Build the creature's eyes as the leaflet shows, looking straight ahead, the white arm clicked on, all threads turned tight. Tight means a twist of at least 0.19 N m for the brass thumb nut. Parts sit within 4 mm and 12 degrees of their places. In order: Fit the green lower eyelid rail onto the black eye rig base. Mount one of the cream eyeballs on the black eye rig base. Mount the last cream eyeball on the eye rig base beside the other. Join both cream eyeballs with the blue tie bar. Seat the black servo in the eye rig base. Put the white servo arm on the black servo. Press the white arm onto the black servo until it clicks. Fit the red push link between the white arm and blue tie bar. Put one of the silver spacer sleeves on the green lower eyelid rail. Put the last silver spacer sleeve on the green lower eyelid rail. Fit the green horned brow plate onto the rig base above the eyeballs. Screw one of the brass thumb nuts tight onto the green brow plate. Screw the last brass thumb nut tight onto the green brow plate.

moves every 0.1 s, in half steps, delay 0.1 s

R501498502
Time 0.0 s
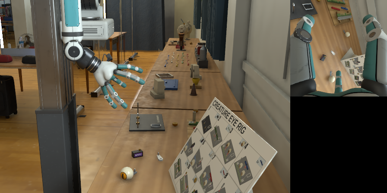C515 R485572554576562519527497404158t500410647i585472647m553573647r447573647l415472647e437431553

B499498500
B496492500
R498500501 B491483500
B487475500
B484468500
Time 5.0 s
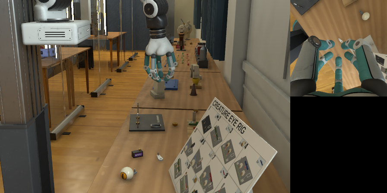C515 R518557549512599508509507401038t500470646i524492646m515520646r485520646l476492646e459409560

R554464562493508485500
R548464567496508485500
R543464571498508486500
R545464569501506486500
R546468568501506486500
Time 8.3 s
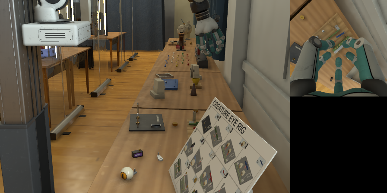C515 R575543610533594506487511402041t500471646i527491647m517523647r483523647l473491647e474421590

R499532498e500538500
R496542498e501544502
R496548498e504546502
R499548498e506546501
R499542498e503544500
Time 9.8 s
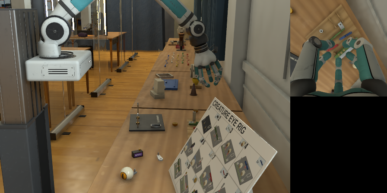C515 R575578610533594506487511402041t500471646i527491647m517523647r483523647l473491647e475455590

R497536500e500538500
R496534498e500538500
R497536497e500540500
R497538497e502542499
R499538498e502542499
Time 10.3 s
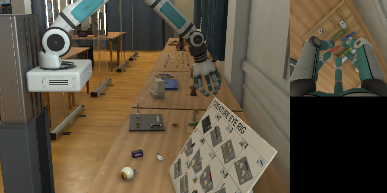C515 R575589610533594506487511402041t500471646i527491647m517523647r483523647l473491647e475466591

R499536498e500542500
R499538498e500542500
R499538498e500542500
R499538498e500542500
R497540497e500542500
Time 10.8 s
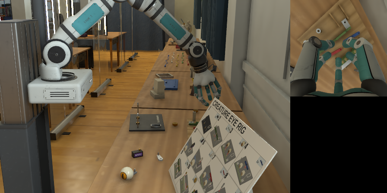C515 R575600610533594506487511402041t500471646i527491647m517523647r483523647l473491647e475478591

R497538497e500542500
R499534498e500540500
R499526498e497536500
R499518498e497528500
R497510497e500516500
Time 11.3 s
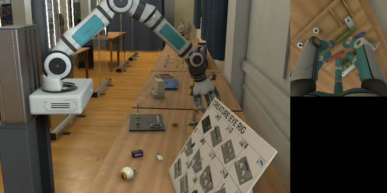C515 R576609610533594506487511402041t500471646i527491647m517523647r483523647l473491647e474488590

hold
hold
R501506502501500504500
R505514503499500508500
R510520502497500515500
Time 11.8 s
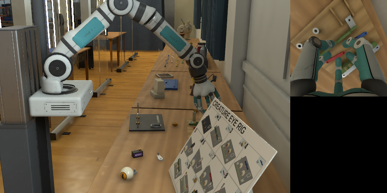C515 R576611611531595506486511402041t500471646i527491647m517523647r483523647l473491647e475491590

R511526504495500519500
R514532504495500522500
R517534504495500525500
R515532506496500524500
R512530505498500520500
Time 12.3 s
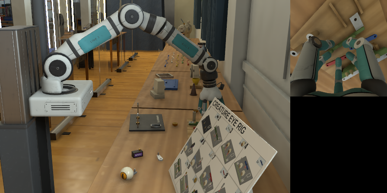C515 R580620612511599502485504401041t500471646i527491647m517523647r483523647l473491647e485504593

R508530504499500514500
R506530501498500510500
R502520499
R499510498
R499504498500500500500
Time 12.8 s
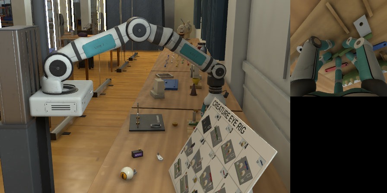C515 R581627613500600500485500401041t500471646i527491647m517523647r483523647l473491647e492517594

hold
R499500498
hold
Rt500501500i498501500m499498500r502498500l502500500
Rt500505500i494502500m497495500r504495500l506502500
Rt500508500i491503500m495493500r506493500l509503500
Rt500510500i489503500m493491500r507491500l511503500
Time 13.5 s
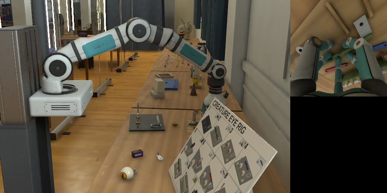C515 R581627613500600500485500401037t500473646i525492647m516521647r484521647l474492647e492518595

Rt500511500i494502499m496495499r504495499l506502499
Rt500505500i493502499m499499499r500499499l506502499
Rt500501499i497502498m498497498r502497498l503502498
Rt500504497i488505494m492489494r508489494l512505494
Rt500513491i478508485m485479485r515479485l522509485
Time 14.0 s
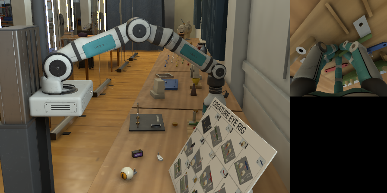C515 R582627613500600500485500401022t500484646i517493647m512517647r488517647l483493647e492518595

Rt500521486i469512475m479471475r521471475l531512476
Rt500516489i473512478m482474477r518474477l527513478
Rl525513480
Rt500515489i472514476m482473475r518473475l527515476
R499492498
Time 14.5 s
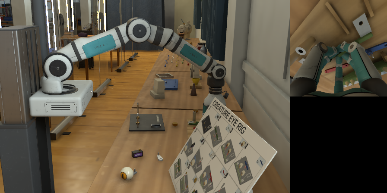C515 R581628613500600500485500401009t500491642i510492644m507512645r493512645l489492644e492518595

R497484497
R496474498502500496500
R493464498502500493500
R492458496501500489500
R492460496503500487500
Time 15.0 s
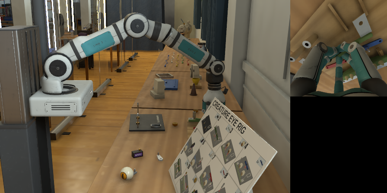C515 R581622613504600501485502401008t500491642i510492644m507512645r493512645l489492644e490513594

R492468496504500489500
R493476498502500490500
Rr517473475
hold
R497498497
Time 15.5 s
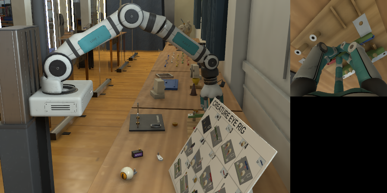C515 R580616613512599503485504401008t500491642i510492644m507512645r493512645l489492644e485504593

hold
R497496497500498500500
R493492498499492498500
R487488500499482496500
R477484501498470494500
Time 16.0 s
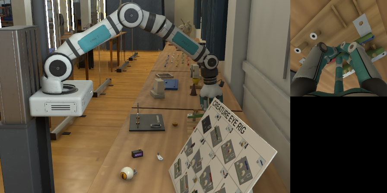C515 R579615613513599502490504401008t500491642i510492644m507512645r493512645l489492644e484503593

R467480501496460493500
R460472502495448491500
R454468504491438489500m483473475
R453470503490434488500
R453470503488432489500
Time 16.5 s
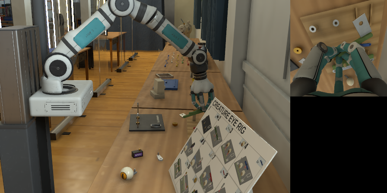C515 R569609614520598505537497407008t500491642i510492644m507512645r493512645l489492644e475492592

R450472503488432489500
R450474503487434490500r516473475
R451474504485434489500
R451476504485434489500
R450478503484434490500
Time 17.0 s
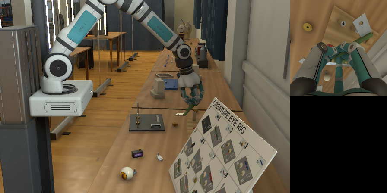C515 R556602615527596508583480449008t500491642i510492644m507512645r493512645l489492644e462480591

R452480501481434490500m483473476r516472476
R451482504481432490500
R451484504482432491500l527516476
R450486503482434491500
R450488503480434491500
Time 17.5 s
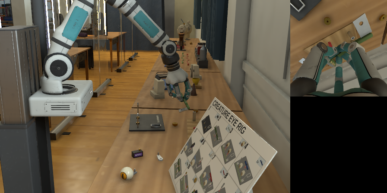C515 R543597617531595510594468512008t500491642i510492644m507512645r493512645l489492644e450473589

R451490504480434491500
R451494504480434491500
R450496503478434492500
R450496503479434494500
R451498504479432494500
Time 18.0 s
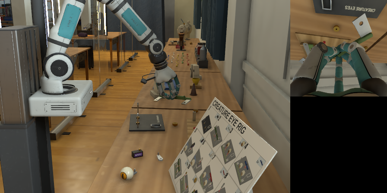C515 R530596618532594511564470571008t500491642i510492644m507512645r493512645l489492644e439469587

R451500504478432495500
R451500504478434495500
R451500504479434497500
R451502504479434499500
R453502503479434499500
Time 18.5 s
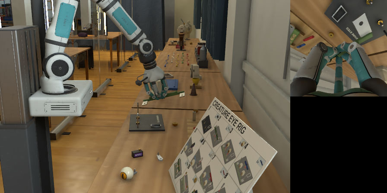C515 R517596620529595512506486599008t500491642i510492644m507512645r493512645l489492644e431466586

R453504503480434501500
R453504503480434501500m484473476
R454504504481436503500
R454504504481436505500
R456506503482436507500
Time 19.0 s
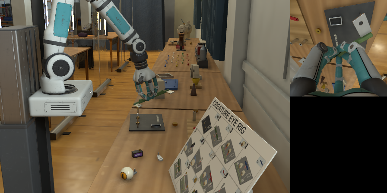C515 R504598621521597509446504584008t500491642i510492644m507512645r493512645l489492644e426465585

R457508505485436510500
R459508503486438512500
R459508503488438510500
R459506503489438512500l527517476
R460506502491440510500
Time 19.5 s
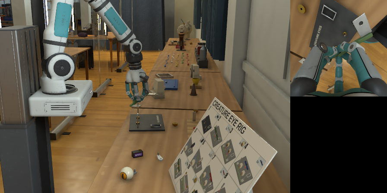C515 R492601623508600504407506537008t500491642i510492644m507512645r493512645l489492644e425465585

R466512503493448511500
R473516502495460509500
R483522501498476507500
R492524499500488503500
R496514498
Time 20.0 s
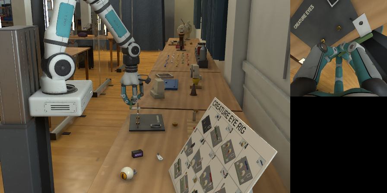C515 R484605624500600500400500500008t500491642i510492644m507512645r493512645l489492644e427466588

Rr515472475
R499498498502500499500
hold
hold
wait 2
R499506498501500502500
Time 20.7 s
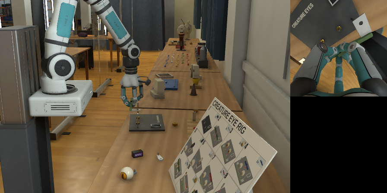C515 R484607624500600500400500499008t500491642i510492644m507512645r493512645l489492644e429466589

R499512498
R499512498
R499510498
R499508498
R499506498
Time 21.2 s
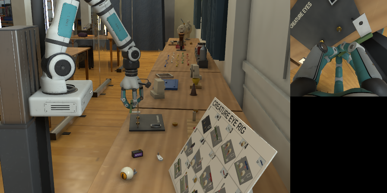C515 R484609624499600501400499499008t500491642i510492644m507512645r493512645l489492644e431467590

R497506497
R497506497
R499506498
R499506498
R499508498
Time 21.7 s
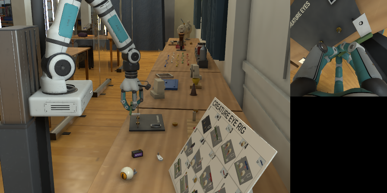C515 R484612624499600501400499499008t500491642i510492644m507512645r493512645l489492644e433467591

R497510497
R499514498
R499518498
R499522498
R497526497
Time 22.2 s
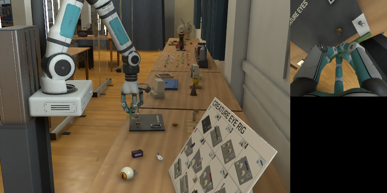C515 R484616624499600501400499499008t500491641i510492644m507512645r493512645l490492644e436468593

R497528497l526518476
R497530497
R497528500
R497524500
R497518497
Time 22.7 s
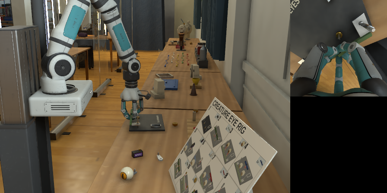C515 R484624624499600501400499499008t500491641i510492644m507512645r493512645l490492644e443472597

R497512497
R497508497
hold
hold
R499500498
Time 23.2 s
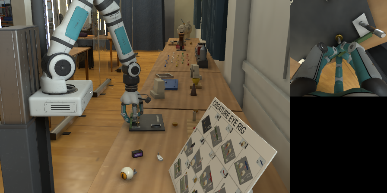C515 R484627624499600501400499499008t500491641i510492644m507512645r493512645l490492644e446473599

hold
hold
Rt500511492i478511483m488479483r512478483l521512483
Rt500504497i492504495m495492495r504492495l508505495
Rt500499500i500500501m500500501r500500501l500500501
Ri501500500m500501500r500501500l499500500
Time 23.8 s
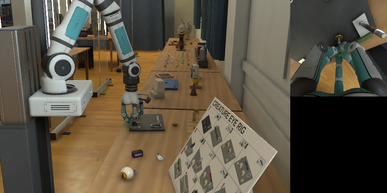C515 R484627624499600501400499499009t500491642i511491644m507512645r493512645l489492644e446473599

Rt500500499r500500499
Rt500500499i500501499m500500499r500500499l500501499
R496500498t500498499i502500499m502501499r499501499l498500499
Rt500492501i508500500m505506499r495506499l493500500
Rt500486503i513499501m509510500r491510500l487499501
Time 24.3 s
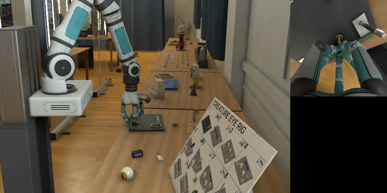C515 R484627624499600501400499499015t500487642i513490644m509514645r491515645l486490644e446473599

Rt500484504i515499502m509511502r491510502l482499502
Rt500488503i515499502m506507502l482499502
Rt500493502i514501502l484500502
Rt500495502i512502502l489501502
Rt500496502r499501500
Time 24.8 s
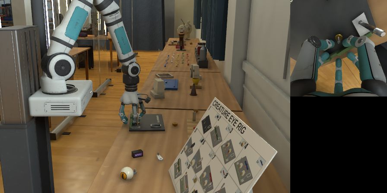C515 R484627624499600501400499499045t500470646i530489646m518525646r482525646l466489646e446473599

Rt500496501l496501501
Rt500496501l497501501
R499502498500500503500i504502502l499502501
Rt500500501i503501501m499499500r501498500l499500500
Rt500506498i492503498m495493497r505492497l508502497
R497500497500500500500t500512495i484505494m491487493r510487493l516504494
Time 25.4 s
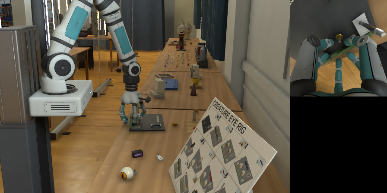C515 R484627624499600501400499499047t500468647i534490647m518525646r481526646l465490647e446473599

R499488496t500512495i483505493r509488493l517505494
R501468494502502499500t500505498i490504496m496494497r504495497l510503497
R505446488503510495500t500497501i500502499m502503501r498503501l500501500
R513430481505518491500t500488503i510499503m508511504r491512505l490497503
R528422469507532484500t500484504i516496505m512515506r488516506l485495505
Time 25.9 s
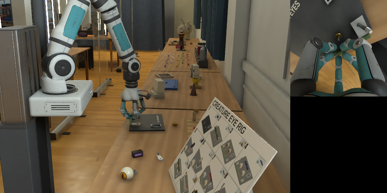C515 R485621623501600502400501502022t500478643i520492642m510515641r490514641l480493642e440470595

R541426455510544481500m510513504l487496504
R553442445510554484500
R560460437509562490500
R566474435509566492500
R566482432509566492500
